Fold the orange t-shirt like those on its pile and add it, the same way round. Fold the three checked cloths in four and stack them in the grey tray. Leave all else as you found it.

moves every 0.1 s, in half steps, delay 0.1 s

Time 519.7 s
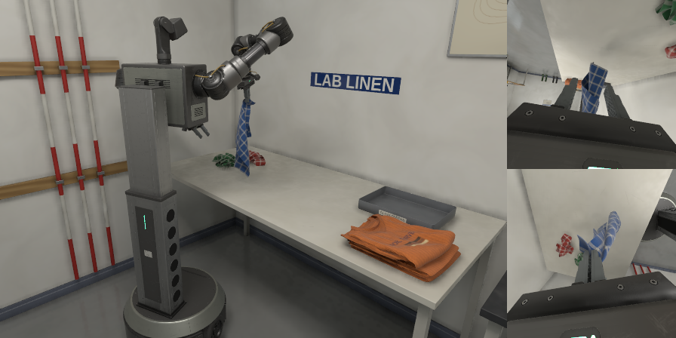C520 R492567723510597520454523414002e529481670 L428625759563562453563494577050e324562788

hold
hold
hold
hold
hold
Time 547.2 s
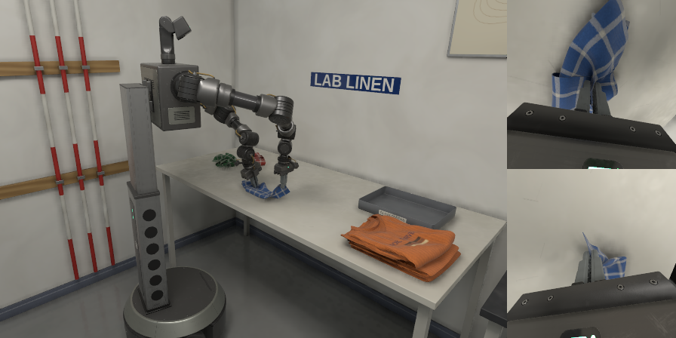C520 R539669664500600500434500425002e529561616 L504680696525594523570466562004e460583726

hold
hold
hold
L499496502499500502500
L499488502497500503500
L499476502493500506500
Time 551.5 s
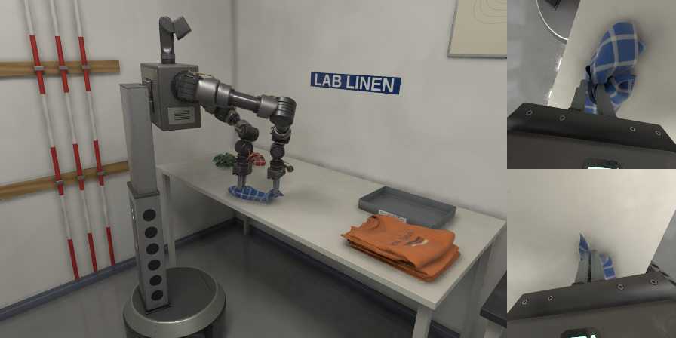C520 R529670651500600500449500414002e530561605 L485673668493600495556508582024e462580720

hold
hold
hold
L503498497496500499500
L509498493494498500500
L515498488489496500500
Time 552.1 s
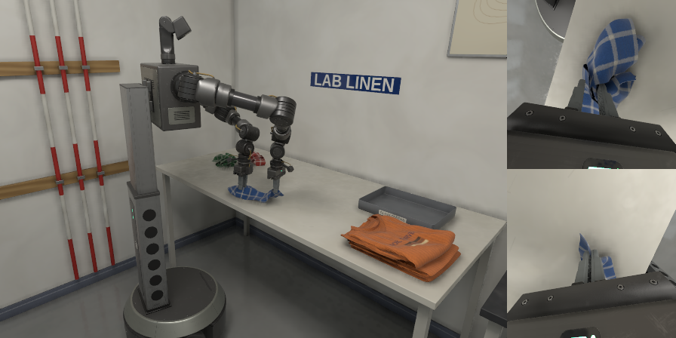C520 R529670651500600500449500414002e530561605 L486672669494600493556509582024e462580721

L518498485487494502500
L518498485485494499500
L515498488490496498500
L507498494494498500500
hold
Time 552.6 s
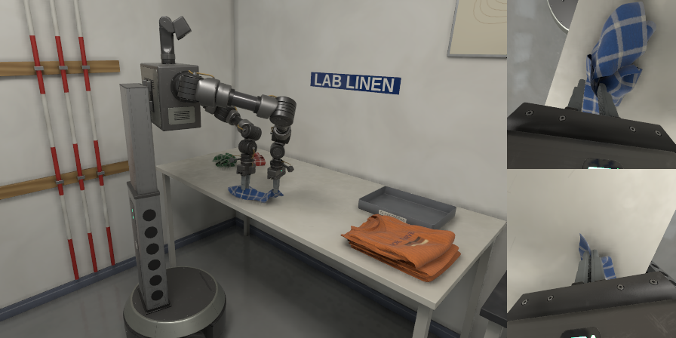C520 R529670652500600500449500414002e530561605 L490672666494599484553516583024e462581722

L500500500
hold
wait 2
L503502499496494499500
L508504496492492499495
L508508496494492500500
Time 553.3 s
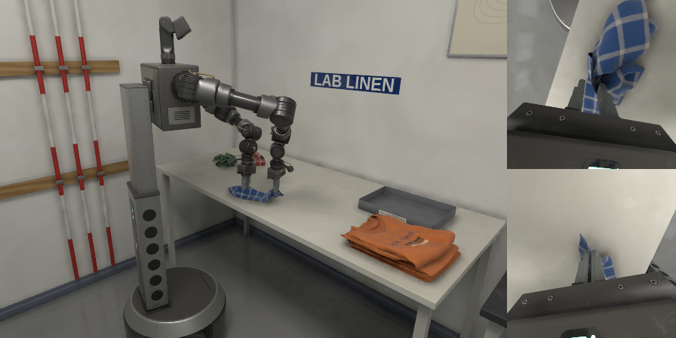C520 R529670651500600500449500414002e530561605 L491672665495598482551518584024e461582724

L506506496
L503504497
hold
hold
L500500500500500500493
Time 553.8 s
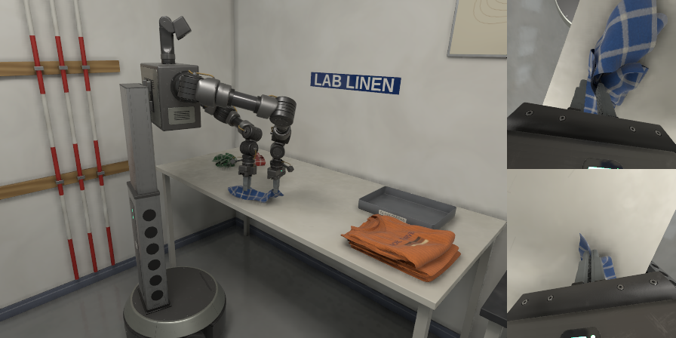C520 R529670651500600500449500414002e530561605 L492673665495598480549520585019e461582723

hold
L500500500500500500494
L500500500500500500494
L500500500500500500495
hold
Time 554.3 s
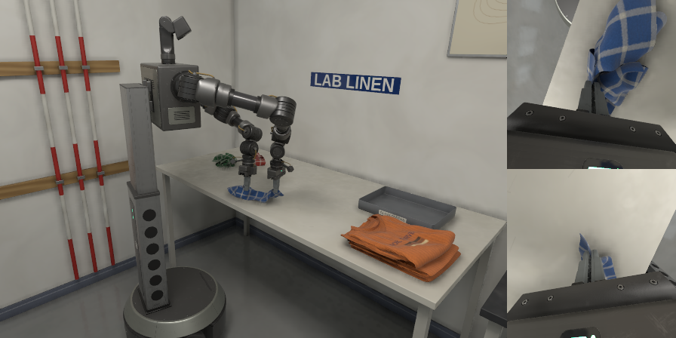C520 R529670652500600500449500414002e530561605 L492673665495598480549520585003e461582723

hold
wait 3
R501496503 L500494506501500498500
R502488507499500502500 L500486513
R503478516499500504500 L504470525506500496500
R502468524501500504500 L506458536508500495500e511468534
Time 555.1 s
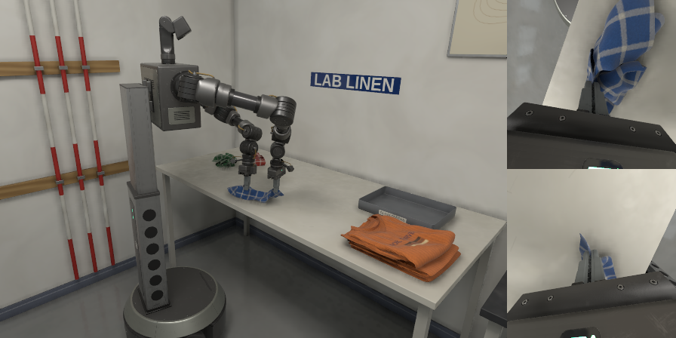C520 R530669652499600500449500414002e530560605 L492672666496598480549519585002e461581726

R502458530500498506500 L506446547511500493500
R501448532500498506500 L508440554511500493500
R500444534500498506500 L508436554514500492500e514450543
R498442533500500506500 L510434555514500492500e520430537
R497442531500504506500 L507434556511504493500e522414538
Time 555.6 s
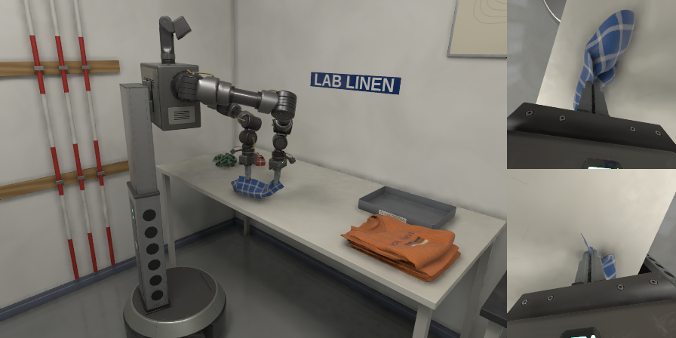C520 R530659659495600500450498413002e531554609 L494660676501599488550510586002e464573734

R497440533503508503500 L508434554508506496500e516418538
R497440533502512501500 L507434556507510498500e508428541
R497436533503514499500 L509434557505514498500e504430542
R497434533503516499500 L510434559505516498500e502422541
R495432532503516497500 L512432560503518497500e496426545
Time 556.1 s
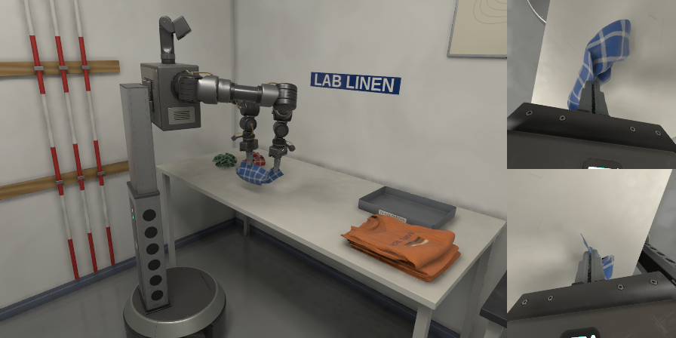C520 R530645666493600502444498417002e532546612 L496645689505600495555502583002e467555743

R494432534503516497500 L511432557503518497500e492436544
R490432533503516497500e500456513 L510432555503516497500e489440543
R490430533505516498500e498456510 L507432551505516498500e490422534
R489430530503516497500e498454510 L504432548505516498500e488416527
R488428527503516497500e496456511 L499430544505516498500
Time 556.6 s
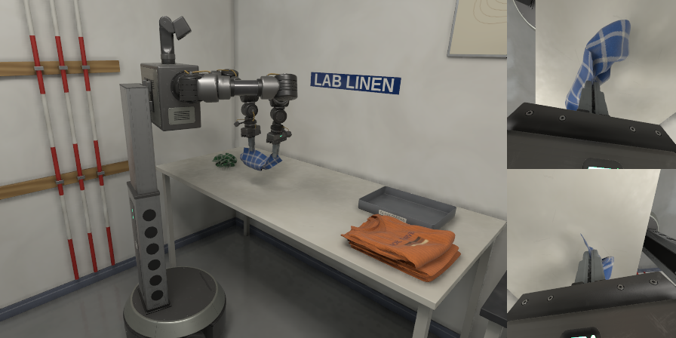C520 R528629674497600506434502425002e532536614 L499629702507600497566498575002e465538754

R486428527503516499500e494446517 L493430536503516499500
R483428524503516497500e491436514 L486430531503516497500e478424526
R478428524503516497500e491434514 L483428528503516497500e475418521
R474430518503516497500 L480430527503516497500e473426522
R471426515503516497500e486438510 L478424524503516497500
